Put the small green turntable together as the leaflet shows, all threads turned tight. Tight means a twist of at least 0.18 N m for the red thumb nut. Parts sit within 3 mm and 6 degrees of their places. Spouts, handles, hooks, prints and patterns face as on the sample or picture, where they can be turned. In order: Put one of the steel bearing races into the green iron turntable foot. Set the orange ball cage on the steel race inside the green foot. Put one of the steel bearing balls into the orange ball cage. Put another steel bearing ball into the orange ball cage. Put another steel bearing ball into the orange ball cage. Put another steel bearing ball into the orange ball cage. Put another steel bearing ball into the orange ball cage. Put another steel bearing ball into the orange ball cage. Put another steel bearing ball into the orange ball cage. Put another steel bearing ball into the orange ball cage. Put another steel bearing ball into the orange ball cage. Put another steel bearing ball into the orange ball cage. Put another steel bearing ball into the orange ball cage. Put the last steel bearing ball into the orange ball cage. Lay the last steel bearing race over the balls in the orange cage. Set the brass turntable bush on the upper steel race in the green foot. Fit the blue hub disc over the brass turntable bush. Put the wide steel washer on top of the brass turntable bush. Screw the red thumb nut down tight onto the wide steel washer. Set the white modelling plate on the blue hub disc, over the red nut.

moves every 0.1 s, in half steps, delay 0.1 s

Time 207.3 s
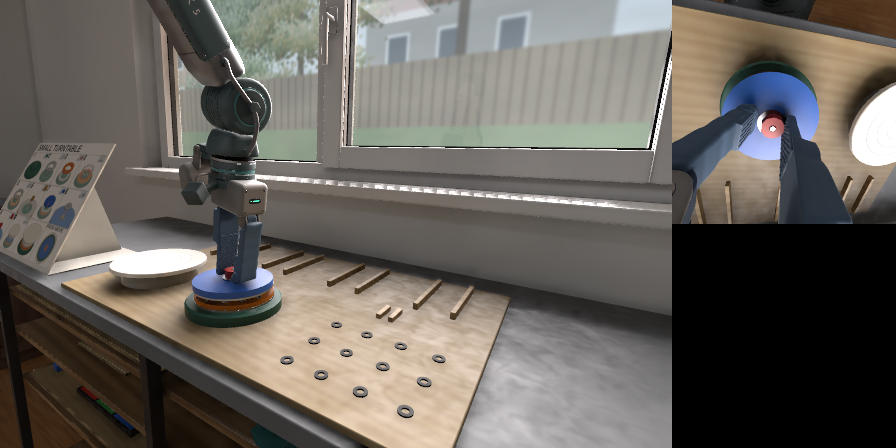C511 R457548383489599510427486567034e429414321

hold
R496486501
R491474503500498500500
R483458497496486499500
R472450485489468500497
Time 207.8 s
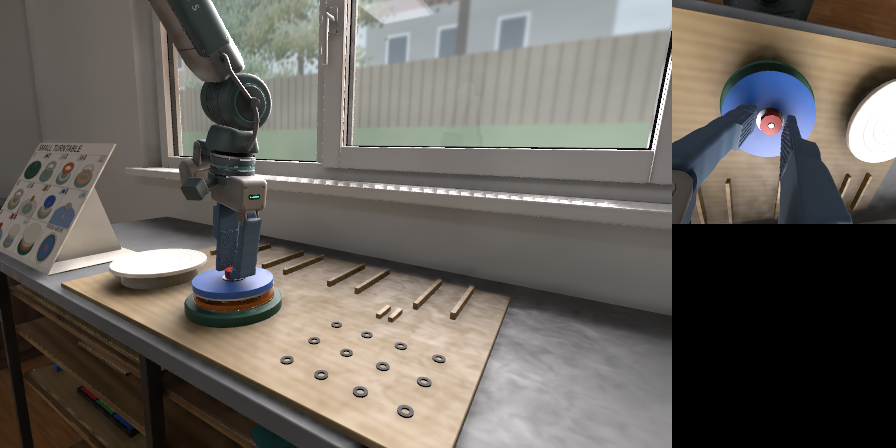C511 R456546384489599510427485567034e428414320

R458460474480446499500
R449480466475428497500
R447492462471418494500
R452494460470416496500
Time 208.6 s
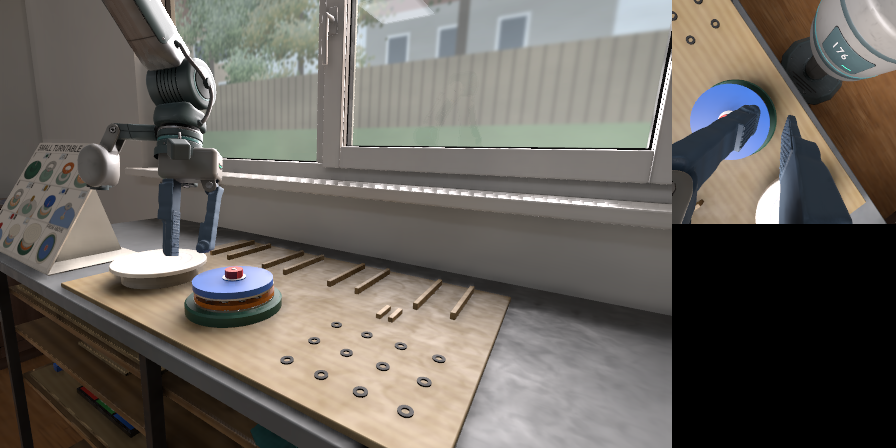C511 R440538372505596471402499481031e416413323

R483498475469426498500
R485498481468428497500
R490496486469432495500
R493496490469434495500
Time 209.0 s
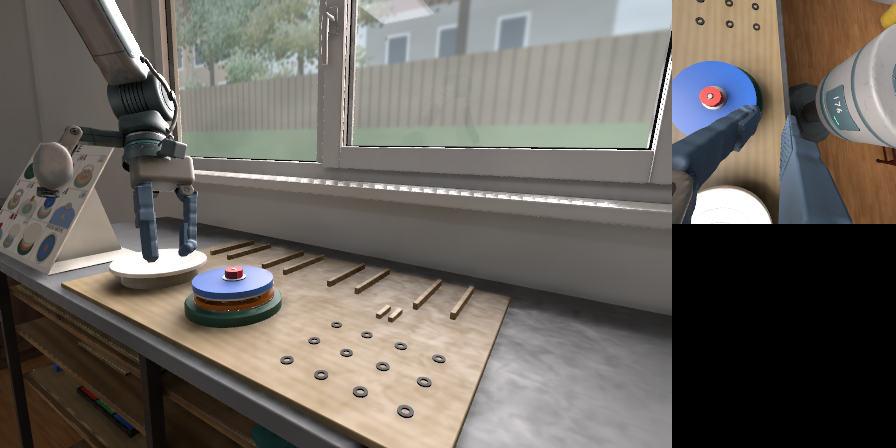C511 R437538367526587459426491434031e410414327

R493496495471438495500
R496498500471440494500
R494498502471442493500
R493498506471444494500
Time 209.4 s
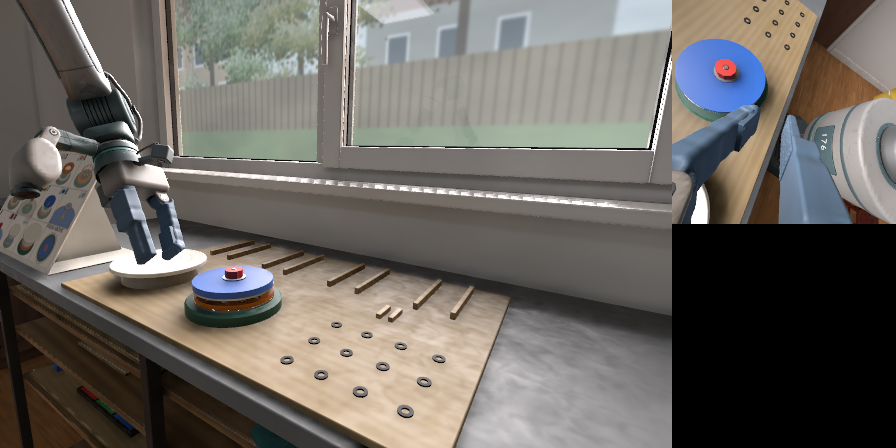C511 R435538366549577458462476411031e404416331

R492496511473446492500
R492494514472446491500
R490496517471446491500
R489496520472448489500
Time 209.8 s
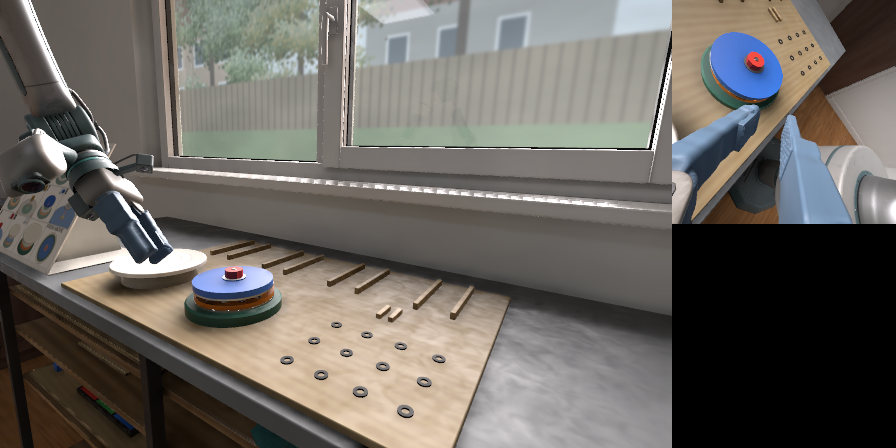C511 R434537368568565467497458409031e397418334

R484496524473448487500
R481496526471446487500
R476496530469444485500
R473496532470444483500
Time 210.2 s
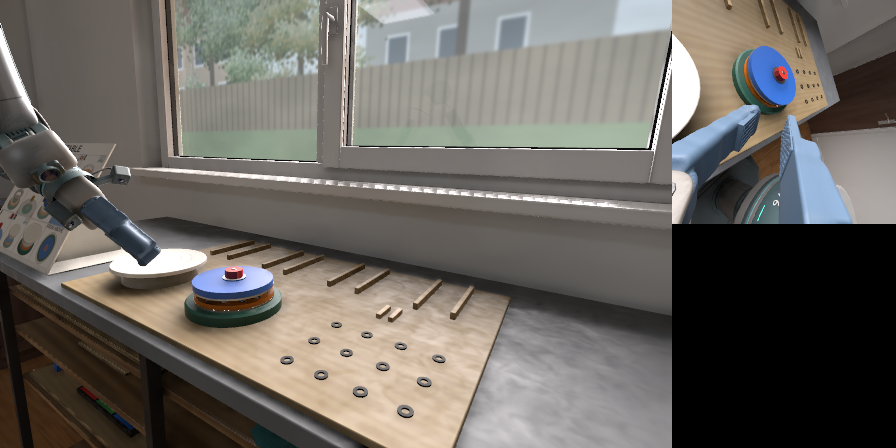C511 R430537374583554484525439425031e390420337

R467496535469442479500
R461496539469440477500
R451498542469438475500
R442498544469438474500
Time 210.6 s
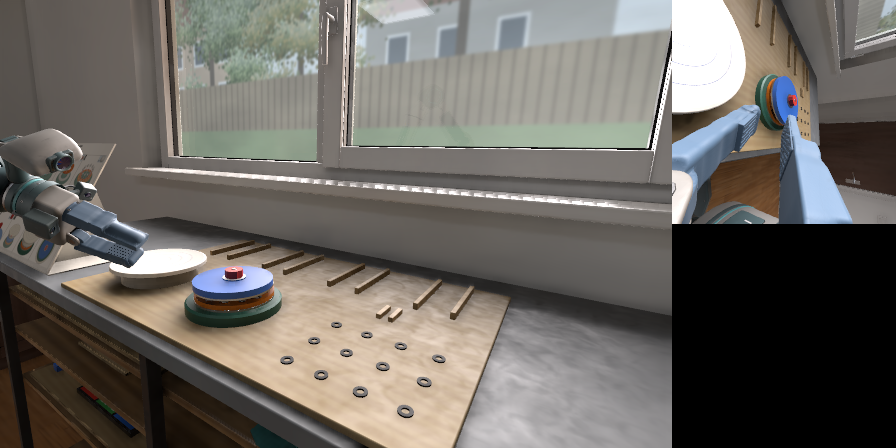C511 R423537381591540510540420455031e380424339

R434502543469436470500
R427506542471436467500
R424510537473438467500
R427512533478446470500
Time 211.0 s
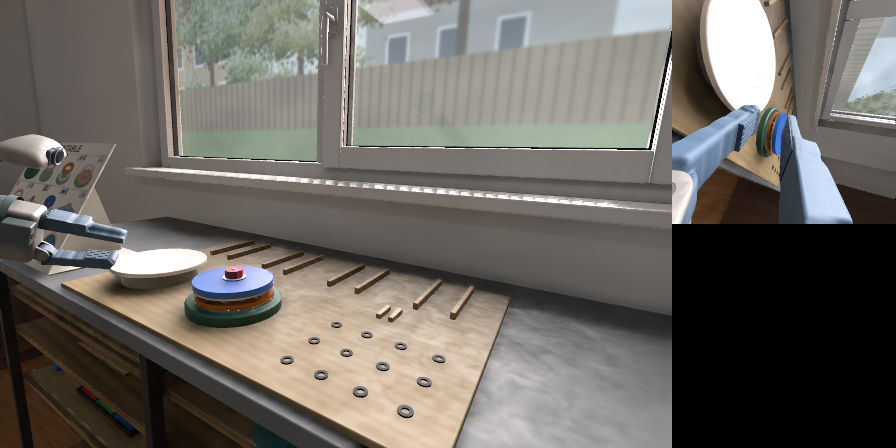C511 R410537390586527543533406492031e368429340

R443522522485458478500
R463534514491472485500
R483534507498484492500
R495524501499494497500
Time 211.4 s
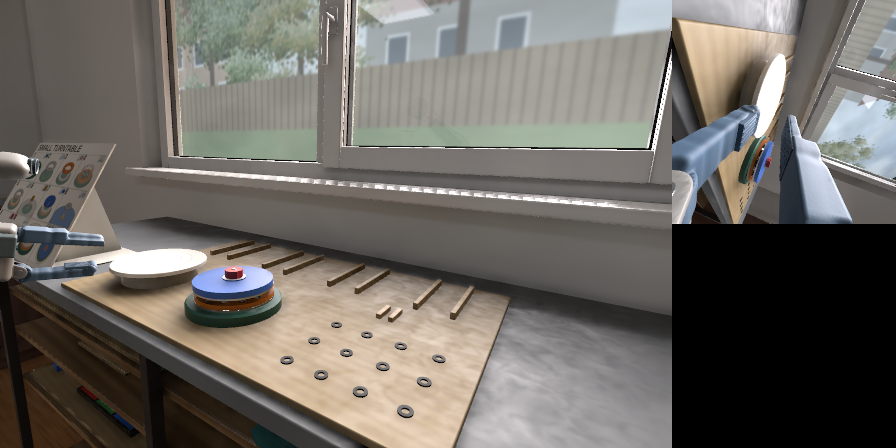C511 R397542396573520565515402512031e359436342

R500510500
hold
hold
R502498497
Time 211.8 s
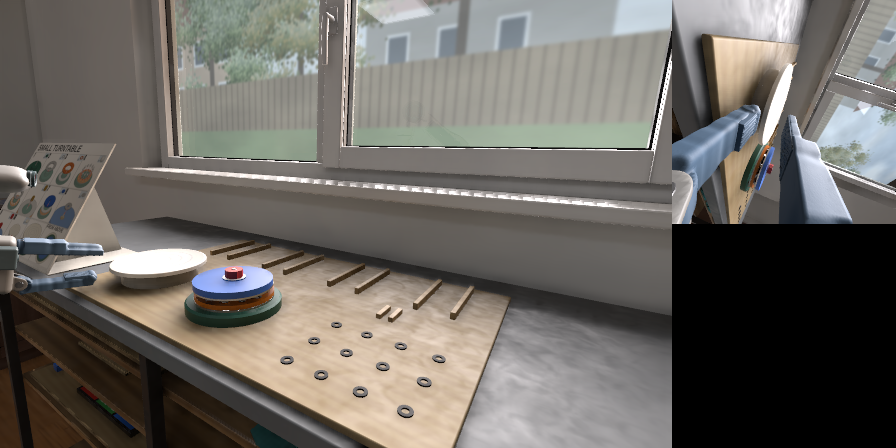C511 R396546396572519567514402513031e357439344

hold
hold
R504498498
R505498496
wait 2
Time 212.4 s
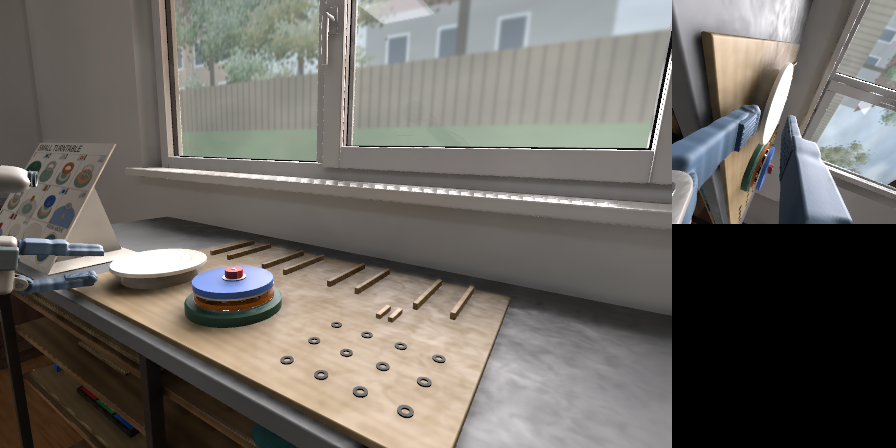C511 R397546396572519567514402513031e357439344

R501496498
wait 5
R508500503501500498500
R516504508504500498500
R523508512504500498500
